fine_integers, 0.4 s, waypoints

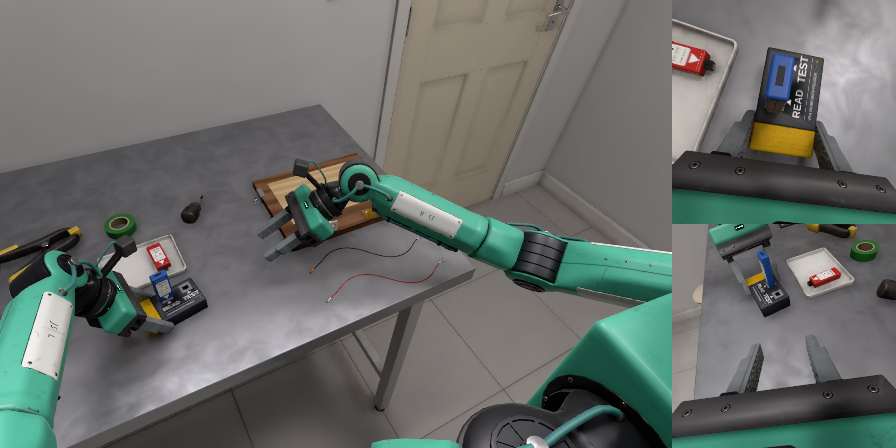R 605 327 95, 3 83 -56, 100 -3 0, 50. L 570 548 21, 17 -51 -84, -95 -32 0, 65. Camera 51 445 707, 65 -30 -70, -37 -93 6
60499,32673,9516,-16614,-16041,-8822,5000,57010,54751,2052,22188,-15978,6452,6457

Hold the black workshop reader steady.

60504,32675,9513,-16617,-16039,-8816,5000,58822,45902,2007,19961,-18127,5796,5458
